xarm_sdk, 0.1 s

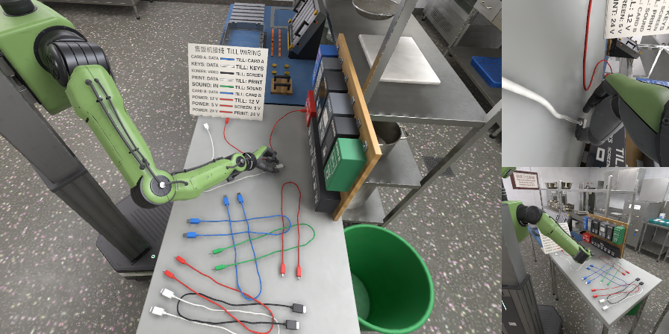R 459 -512 832, 51 -65 -56, 78 62 0, 18, tips 13 24 124, 15 70 125, 7 44 71, -10 40 65. Base. Camera -77 -841 1628, 46 39 -79, 67 -74 2
arm.set_servo_cartesian([459.5, -512.4, 831.6, -179.8, 56.0, 128.5])
arm.set_gripper_position(159)
arm.move_thumb(13.3, 24.0, 123.9)
arm.move_index(15.1, 70.1, 125.4)
arm.move_middle(6.7, 43.7, 71.0)
arm.move_ring(-9.9, 39.8, 65.0)
base.move(0.0, 0.0, 0.0)

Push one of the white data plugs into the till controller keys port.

arm.set_servo_cartesian([459.4, -512.3, 831.6, -179.8, 56.0, 128.5])
arm.move_thumb(14.1, 24.2, 123.8)
arm.move_index(15.1, 69.7, 125.4)
arm.move_middle(5.7, 43.6, 73.4)
arm.move_ring(-9.9, 39.8, 65.6)
